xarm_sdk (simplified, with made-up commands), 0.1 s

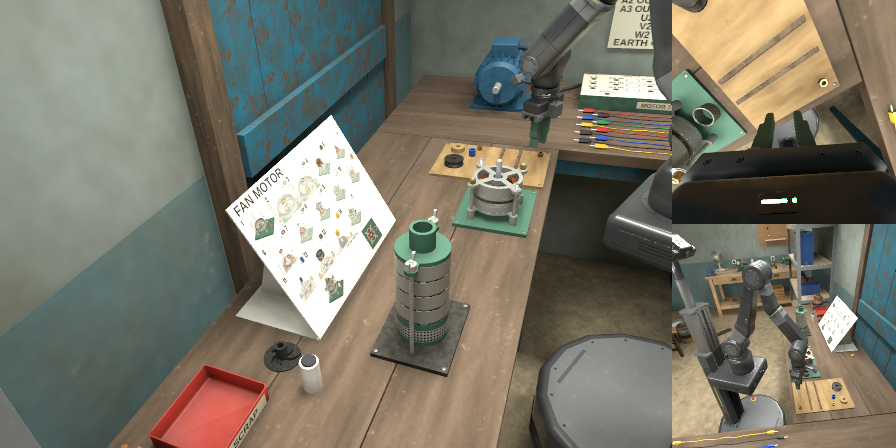R 437 -67 93, 0 0 -100, -9 -100 0, 27. Base. Camera -145 1156 726, 63 -54 -56, -69 -72 -9
arm.set_servo_cartesian([437.4, -66.5, 93.4, -179.8, 0.1, -5.3])
arm.set_gripper_position(208)
base.move(0.0, 0.0, 0.0)

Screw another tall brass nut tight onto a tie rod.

arm.set_servo_cartesian([451.7, -111.7, 74.8, -180.3, 0.1, 16.7])
base.move(-0.1, 0.1, 0.0)
